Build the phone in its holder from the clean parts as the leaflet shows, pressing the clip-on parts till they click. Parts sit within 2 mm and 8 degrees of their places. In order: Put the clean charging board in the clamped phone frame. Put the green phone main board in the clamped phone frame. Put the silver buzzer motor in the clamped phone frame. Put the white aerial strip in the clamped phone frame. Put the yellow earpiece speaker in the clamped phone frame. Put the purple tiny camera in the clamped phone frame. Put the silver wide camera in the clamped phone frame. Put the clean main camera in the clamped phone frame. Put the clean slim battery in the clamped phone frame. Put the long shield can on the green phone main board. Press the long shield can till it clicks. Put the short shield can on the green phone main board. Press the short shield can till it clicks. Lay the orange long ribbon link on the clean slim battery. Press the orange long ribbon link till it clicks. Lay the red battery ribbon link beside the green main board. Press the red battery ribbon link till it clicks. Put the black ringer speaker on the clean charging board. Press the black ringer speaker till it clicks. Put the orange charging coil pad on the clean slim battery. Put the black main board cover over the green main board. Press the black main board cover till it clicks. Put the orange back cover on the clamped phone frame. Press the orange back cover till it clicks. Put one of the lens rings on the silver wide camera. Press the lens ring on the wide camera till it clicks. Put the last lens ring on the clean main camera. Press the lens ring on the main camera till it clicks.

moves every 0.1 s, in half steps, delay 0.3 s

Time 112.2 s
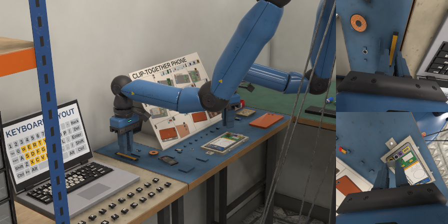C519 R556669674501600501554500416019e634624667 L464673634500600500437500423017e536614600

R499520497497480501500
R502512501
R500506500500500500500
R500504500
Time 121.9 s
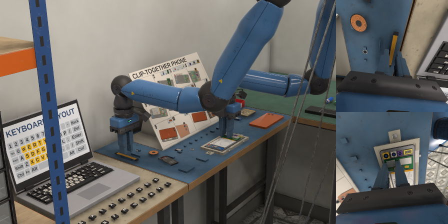C519 R554676670500600500578500437019e634624667 L464673634500600500437500423017e536614600

hold
hold
hold
hold
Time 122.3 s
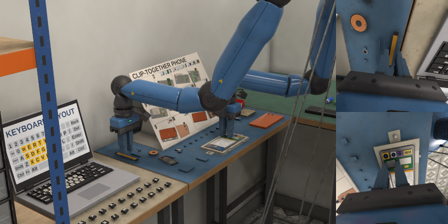C519 R555676670500600501578500437019e634624667 L464673634500600500437500423017e536614600

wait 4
R500500500500500500510 L500504500
R500500500500500500505 L500508500
L498514499
L497516501
L500514500500498500500
L500510500
R502496501 L500506500
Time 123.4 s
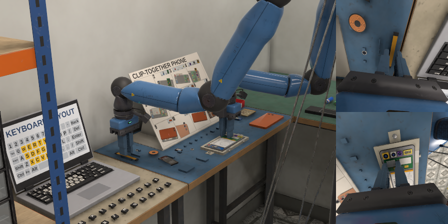C519 R555676670500600501578500437021e634624667 L464675634500600500437500423017e536614601

R502494501
R500496500
R500496500500500500476
hold
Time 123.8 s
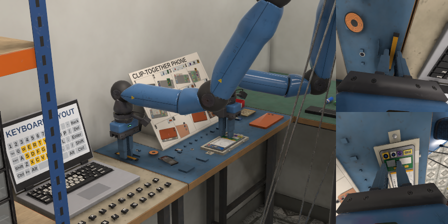C519 R555676670500600501578500437024e634624667 L463677634500600500437500422017e536614601

R502498501
R504500502
R503500503
R503500503
